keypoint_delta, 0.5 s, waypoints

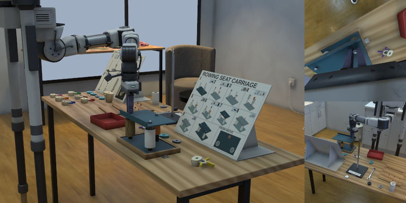R -89 401 1586, 0 100 1, -29 -1 96, 13. Base. Camera 539, 0 23 97, 100 0 0

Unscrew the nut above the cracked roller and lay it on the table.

R500500500517500528480500469 B500500500
